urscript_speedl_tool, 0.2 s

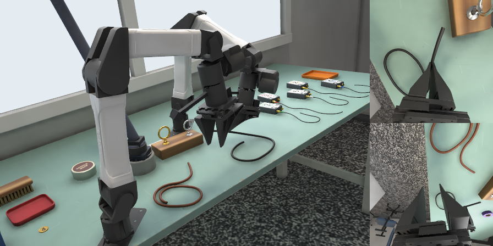R 33 365 758, 13 99 4, -76 7 65, 37. L 88 449 1016, -26 95 -17, -20 13 97, 5. Camera 504, -4 37 93, 99 12 0

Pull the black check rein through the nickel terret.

speedl(in_tool([-0.115, 0.226, -0.008, 0.00, -0.22, -1.03]), a=5) # right
rq_move(139) # right
speedl(in_tool([0.040, -0.042, -0.002, 0.14, 0.33, 0.82]), a=5) # left
rq_move(255) # left
